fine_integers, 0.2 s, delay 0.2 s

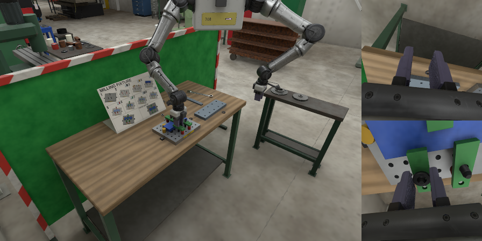R 430 -255 974, 0 0 -100, -73 68 0, 25. L 250 279 1040, 0 0 -100, 79 -62 0, 28. Base. Camera 1514 -259 1739, -82 1 -57, 2 100 -1
43021,-25494,97361,12538,-28790,58,2543,24952,27946,103978,-28207,-13768,32,2796,0,0,0

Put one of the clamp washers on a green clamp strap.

43013,-25539,96405,12534,-28797,43,4083,24948,27946,103979,-28209,-13767,33,2796,14,-12,0
